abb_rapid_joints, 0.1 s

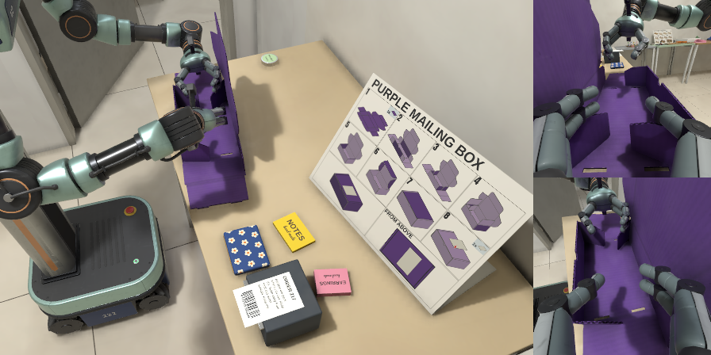R joints -3 30 106 78 -75 18, 465 -189 920, 28 76 -58, 96 -26 12, 45, tips 0 -31 146, 12 30 147, -12 31 147. L joints 18 -3 59 80 -91 -19, 481 -22 882, -7 -99 -11, -99 8 -11, 61, tips 0 40 145, 12 -38 146, -12 -38 146. Torso joints 752. Base. Camera 384 -1003 1623, 18 62 -76, 96 -29 -1
T_ROB_R: MoveAbsJ [-2.7,29.7,105.8,78.3,-74.7,17.7], vmax, fine, tool0;
T_ROB_R: g_MoveTo 44.9;
T_ROB_R: Set_thumb [0.0,-31.5,145.6];
T_ROB_R: Set_index [11.5,30.4,146.8];
T_ROB_R: Set_middle [-11.5,30.6,146.6];
T_ROB_L: MoveAbsJ [18.2,-3.2,58.9,80.1,-91.0,-19.1], vmax, fine, tool0;
T_ROB_L: g_MoveTo 60.6;
T_ROB_L: Set_thumb [0.0,39.5,144.8];
T_ROB_L: Set_index [11.5,-38.5,146.4];
T_ROB_L: Set_middle [-11.5,-37.7,146.2];
Set_torso [751.6];
Set_base [0.0,0.0,0.0];

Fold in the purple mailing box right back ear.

T_ROB_R: MoveAbsJ [-5.2,37.3,98.7,90.4,-69.0,9.9], vmax, fine, tool0;
T_ROB_R: g_MoveTo 28.9;
T_ROB_R: Set_thumb [0.0,-19.5,142.6];
T_ROB_R: Set_index [11.5,21.4,144.8];
T_ROB_R: Set_middle [-11.5,21.6,144.6];
T_ROB_L: MoveAbsJ [18.9,-3.0,55.2,80.7,-90.8,-21.9], vmax, fine, tool0;
T_ROB_L: g_MoveTo 61.4;
T_ROB_L: Set_thumb [0.0,39.3,145.0];
T_ROB_L: Set_index [11.5,-38.4,146.5];
T_ROB_L: Set_middle [-11.5,-38.7,146.2];
Set_torso [750.5];
Set_base [-0.1,-0.1,0.0];
